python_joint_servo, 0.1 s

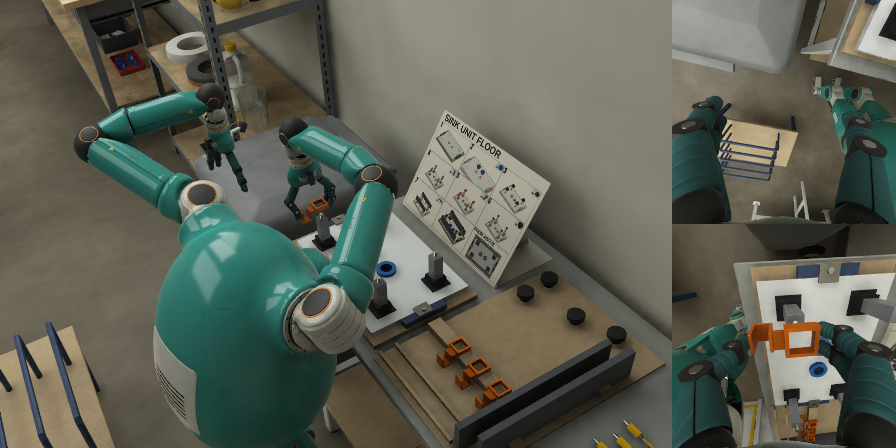R joints 121 -1 -73 68 -81 91 -75, 328 230 1030, 8 -3 -100, 98 -18 8, 69, tips 0 -44 146, 12 42 147, -12 42 147. L joints 101 135 -78 131 -66 93 -71, 221 454 1075, 0 0 -100, 0 -100 0, 126, tips 0 75 145, 12 -74 147, -12 -74 147. Torso joints 472. Base. Camera -445 -988 2158, 44 63 -64, 77 -63 -9
right.servo_j([2.119, -0.020, -1.276, 1.190, -1.407, 1.591, -1.310])
right.gripper.move(0.069)
right.move_thumb(0.000, -0.044, 0.146)
right.move_index(0.012, 0.042, 0.147)
right.move_middle(-0.012, 0.042, 0.147)
left.servo_j([1.757, 2.354, -1.368, 2.295, -1.154, 1.630, -1.234])
left.gripper.move(0.126)
left.move_thumb(0.000, 0.075, 0.145)
left.move_index(0.012, -0.074, 0.147)
left.move_middle(-0.012, -0.074, 0.147)
torso.move(0.472)
base.move(0.000, 0.000, 0.000)

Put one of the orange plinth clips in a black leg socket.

right.servo_j([2.104, -0.025, -1.288, 1.195, -1.422, 1.571, -1.307])
right.gripper.move(0.054)
right.move_thumb(0.000, -0.032, 0.145)
right.move_index(0.012, 0.032, 0.146)
right.move_middle(-0.012, 0.032, 0.146)
left.servo_j([1.757, 2.355, -1.369, 2.294, -1.154, 1.629, -1.235])
